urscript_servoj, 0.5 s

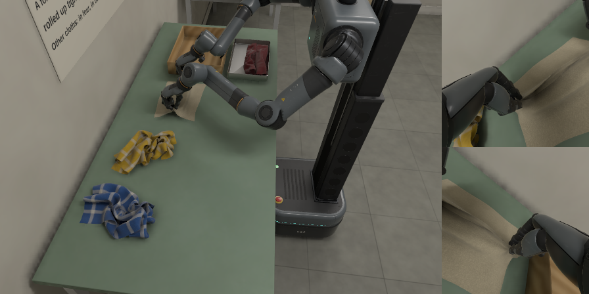R joints 63 51 -87 93 34 -54 85, 657 -135 44, 0 0 -100, 100 -8 0, 0, tips 16 40 125, 24 53 126, 6 52 125, -14 42 56. L joints 38 23 -44 81 16 -66 47, 675 76 45, 1 0 -100, -100 8 -1, 0, tips 16 -36 124, 24 -51 125, 6 -53 125, -14 -43 56. Torso joints 668. Base. Camera 391 1151 963, 5 -68 -73, -100 -8 1
servoj([1.1046, 0.8820, -1.5155, 1.6295, 0.6001, -0.9435, 1.4842]) # right
rq_move(255) # right
set_thumb([0.016, 0.040, 0.125]) # right
set_index([0.024, 0.053, 0.126]) # right
set_middle([0.006, 0.052, 0.125]) # right
set_ring([-0.014, 0.042, 0.056]) # right
servoj([0.6709, 0.4013, -0.7702, 1.4167, 0.2861, -1.1490, 0.8145]) # left
rq_move(255) # left
set_thumb([0.016, -0.036, 0.124]) # left
set_index([0.024, -0.051, 0.125]) # left
set_middle([0.006, -0.053, 0.125]) # left
set_ring([-0.014, -0.043, 0.056]) # left
set_torso([0.668])
set_base([0.000, 0.000, 0.0000])

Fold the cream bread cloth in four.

servoj([1.1191, 0.8981, -1.5025, 1.6540, 0.6239, -0.9628, 1.4691]) # right
set_thumb([0.018, 0.059, 0.118]) # right
set_index([0.023, 0.042, 0.122]) # right
set_middle([0.006, 0.045, 0.122]) # right
set_ring([-0.013, 0.043, 0.056]) # right
servoj([0.6816, 0.4073, -0.7566, 1.4423, 0.2994, -1.1825, 0.8071]) # left
set_thumb([0.018, -0.051, 0.119]) # left
set_index([0.023, -0.042, 0.122]) # left
set_middle([0.006, -0.047, 0.121]) # left
set_ring([-0.013, -0.043, 0.056]) # left
set_base([0.000, 0.000, 0.0003])
